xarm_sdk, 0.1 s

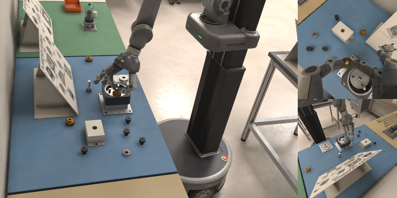R 607 197 152, 41 21 -89, 51 -86 3, 13, tips 0 -20 158, 30 95 176, 0 16 161, -30 95 176. Base. Camera 1038 1364 1044, -37 -72 -59, -92 37 12
arm.set_servo_cartesian([606.7, 197.1, 151.7, 178.2, -27.2, 31.5])
arm.set_gripper_position(73)
arm.move_thumb(0.0, -20.0, 158.3)
arm.move_index(30.3, 95.1, 176.1)
arm.move_middle(0.0, 16.5, 160.9)
arm.move_ring(-30.3, 95.0, 175.9)
base.move(0.0, 0.0, 0.0)

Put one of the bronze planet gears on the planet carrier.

arm.set_servo_cartesian([590.9, 152.4, 153.5, 178.5, -27.0, 31.4])
arm.set_gripper_position(0)
arm.move_thumb(0.0, -10.5, 153.1)
arm.move_index(30.3, 95.6, 176.3)
arm.move_middle(0.0, 1.9, 152.2)
arm.move_ring(-30.3, 94.7, 176.1)
